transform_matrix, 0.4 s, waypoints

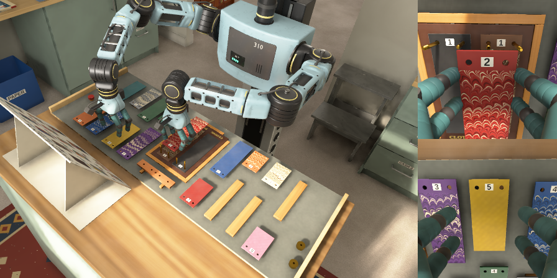R 581 -213 84, 0 0 -100, 0 -100 0, 63, tips 19 -40 131, 19 40 131, -19 40 131, -19 -40 131. L 486 -15 80, 0 0 -100, 1 -100 0, 53, tips 19 34 131, 19 -35 131, -19 -35 131, -19 34 131. Base. Camera 1044 506 862, -57 -40 -71, -63 78 6
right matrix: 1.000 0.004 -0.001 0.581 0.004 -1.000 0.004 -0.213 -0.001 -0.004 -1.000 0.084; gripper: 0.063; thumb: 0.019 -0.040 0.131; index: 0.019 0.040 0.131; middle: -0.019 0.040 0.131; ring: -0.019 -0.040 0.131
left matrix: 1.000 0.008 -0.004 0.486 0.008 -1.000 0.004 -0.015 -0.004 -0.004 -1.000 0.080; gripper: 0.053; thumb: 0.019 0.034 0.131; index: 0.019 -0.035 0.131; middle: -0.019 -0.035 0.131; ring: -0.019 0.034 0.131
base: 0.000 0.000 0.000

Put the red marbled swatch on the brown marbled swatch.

right matrix: 1.000 0.004 -0.001 0.581 0.004 -1.000 0.004 -0.212 -0.001 -0.004 -1.000 0.083; gripper: 0.064; index: 0.019 0.040 0.132; middle: -0.019 0.040 0.132; ring: -0.019 -0.040 0.132
left matrix: 1.000 0.023 -0.005 0.480 0.023 -1.000 0.001 -0.036 -0.005 -0.001 -1.000 0.072; gripper: 0.039; thumb: 0.019 0.026 0.130; index: 0.019 -0.022 0.129; middle: -0.019 -0.022 0.129; ring: -0.019 0.022 0.129
